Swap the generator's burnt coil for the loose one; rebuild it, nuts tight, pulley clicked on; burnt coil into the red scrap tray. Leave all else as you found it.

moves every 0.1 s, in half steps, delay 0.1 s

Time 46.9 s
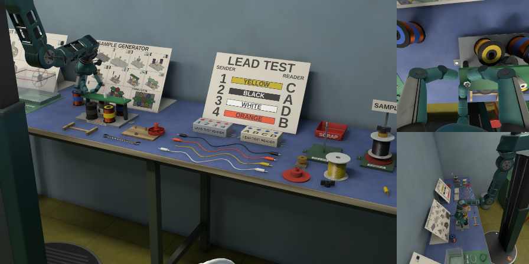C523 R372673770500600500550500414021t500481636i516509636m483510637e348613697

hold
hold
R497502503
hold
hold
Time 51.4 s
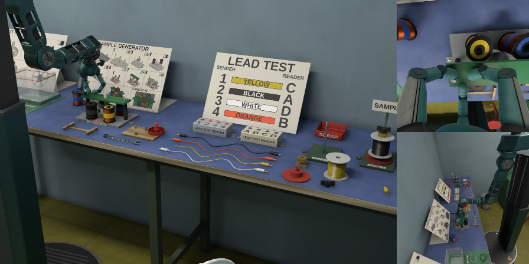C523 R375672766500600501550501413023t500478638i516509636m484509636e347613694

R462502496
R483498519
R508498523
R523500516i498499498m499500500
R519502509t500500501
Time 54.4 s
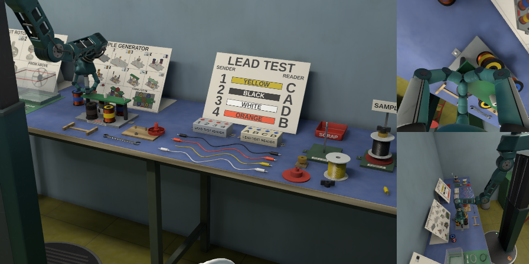C523 R372672768500600500597500475007t500488635i510506634m490506634e355608707

R508460492500504500500
R519454480500508500500
R539466460500514500500
R558488438500520500500
R570512424500524500500
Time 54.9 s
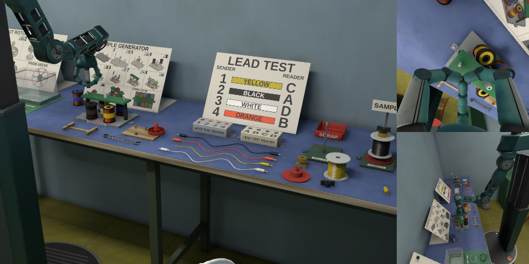C523 R378663762500600501595500468007t500488635i510506634m490506634e356610702

R575526419500524500500
R577532418498524501500
R577534420498524499500
R576534421499524498500
R576532421499524498500
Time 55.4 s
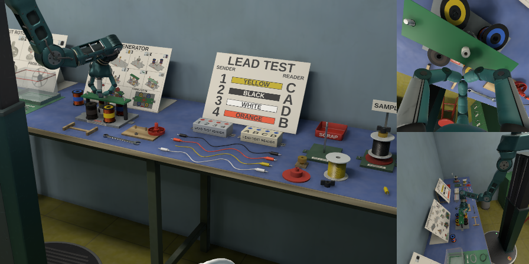C523 R397670741500600501585501448007t500488635i510506634m490506634e359611693

R575534419498524501500
R576534421498524499500
R574540423499526498500i488492490m512492491
R571548426499526498500
R558554438499522498500
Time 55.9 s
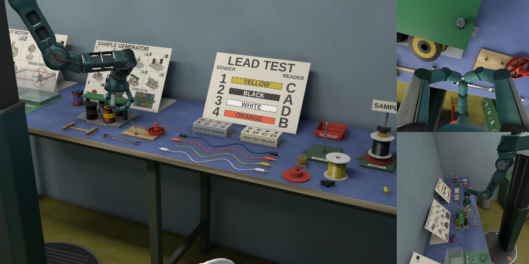C523 R416680721499600501572501430007t500488635i510506634m490506634e369609687

R538558458499518498500
R521554478499512498500
R508542492
R502532499
R501526502
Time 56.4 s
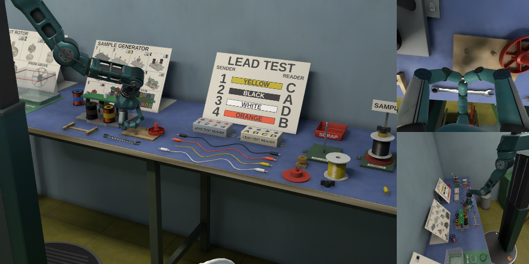C523 R423693713500600501563500423007t500488635i510506634m490506634e378605686

R500518500t500505497i494496496m506496496
Rt500500499i499500500m501500500
Rt500499500i501500500m499500500
Rt500499500
Rt500498500i501501499m499501499
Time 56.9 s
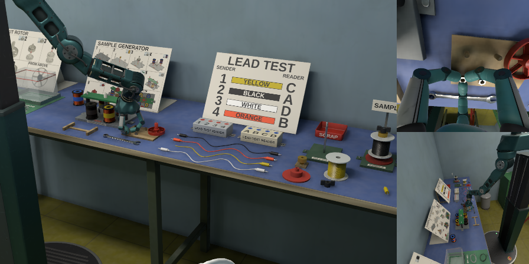C523 R424696713500600500563500423010t500486635i512507635m488507635e379604687

Rt500497499i502501499m498501499
hold
Rt500499500
Rt500499501i502501501m498501501
Rt500499502i502501502m498501502
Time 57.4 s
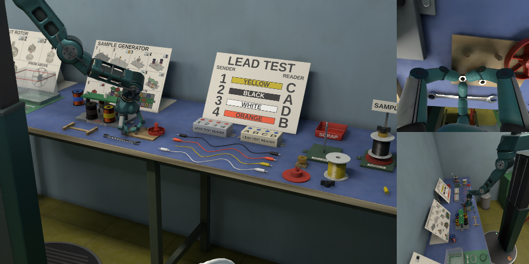C523 R423696713500600500564500423018t500483636i515509636m485509636e379604687

hold
Rt500499501
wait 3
R499500502
hold
R498500501
hold
hold
R500486500
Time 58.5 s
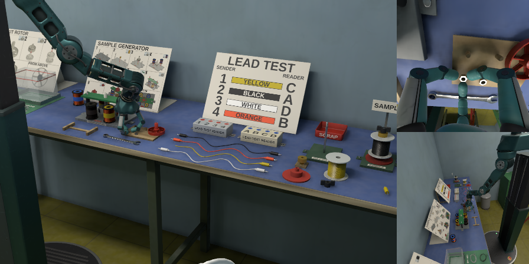C523 R423696713500600500564500423019t500482636i515509636m485509636e379604687

R499468502t500497500i503502500m497502500
R495442505500502500500t500492500i508504500m493504500
R491422513500504500500t500487500i512507500m488507500
R481412530500504500500t500486505i514508507m486508507
R470412550499504502500t500484513i514508514m485509514
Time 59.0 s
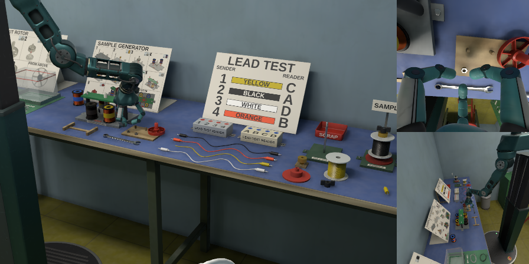C523 R422682715501600501562500422039t500472637i524514636m476514637e369609686

R460424565499504502500t500485514i515509514m485509514
R455436577501504502500t500484509i516509509m484509509
R449452587500504500500t500488504
R447460592500504500500t500493501
R445468592501504502500
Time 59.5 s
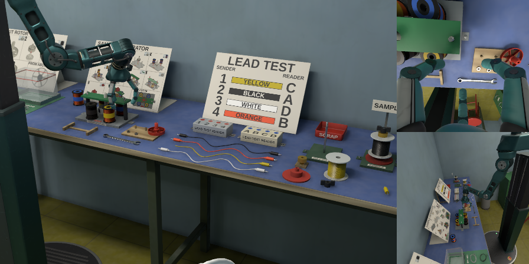C523 R411666733501600500560499420088t500448653i546526652m454527653e362611691

R447472592502504501500t500497500
R449482591502504499500t500498500
R449494587502504499500
R461516567501504502500
R473534543
